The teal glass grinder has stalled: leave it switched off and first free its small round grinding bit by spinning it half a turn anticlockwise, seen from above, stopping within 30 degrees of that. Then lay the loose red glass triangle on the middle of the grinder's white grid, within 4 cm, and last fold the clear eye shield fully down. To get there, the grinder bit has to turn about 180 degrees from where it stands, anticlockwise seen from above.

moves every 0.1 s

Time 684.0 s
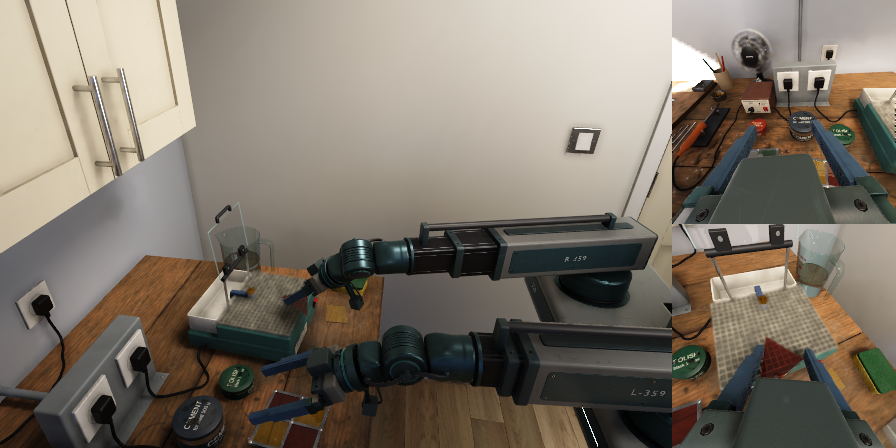C529 R477661454445571544562500579059e536617430 L468643368409542506506500600080e550617363

R463509521495500494500
R466512519494499493500
R477512512494499493500
R490508505496500495500
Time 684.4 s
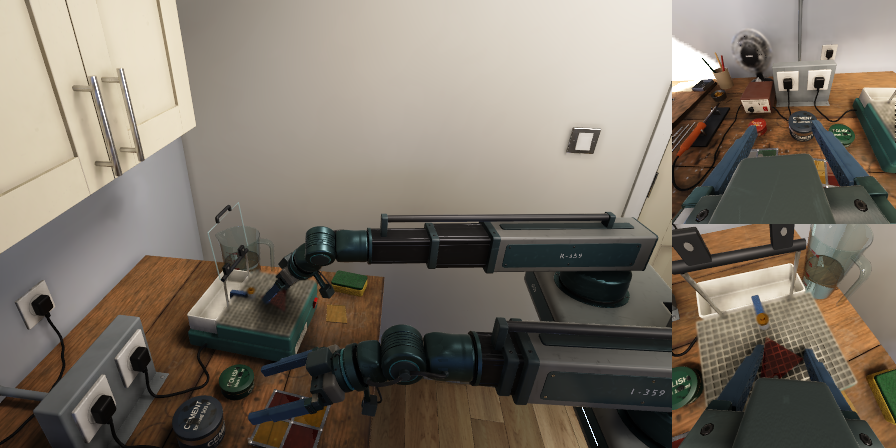C529 R462667462453580537561500579059e518616439 L468643368410542506506500600080e550616363

R499504502498500497500
R502502500499500498513
hold
hold
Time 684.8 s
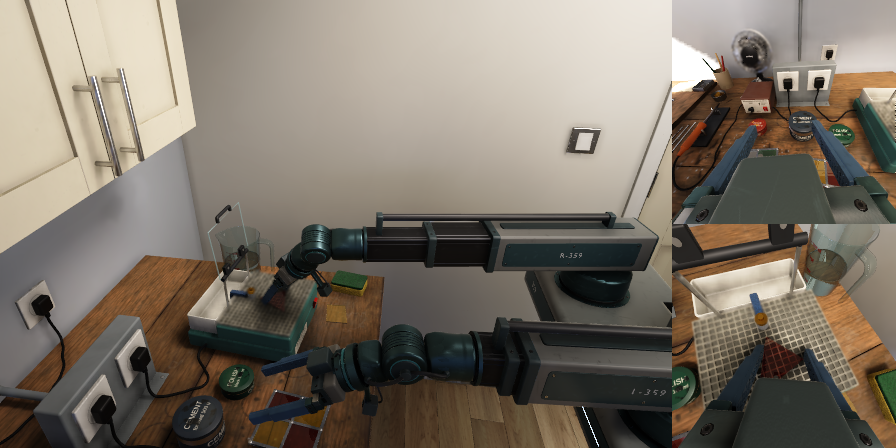C529 R462668462455582535561500579059e515616441 L468643368410542506506500600080e550616363

hold
R501500499500500500500
hold
L500499500
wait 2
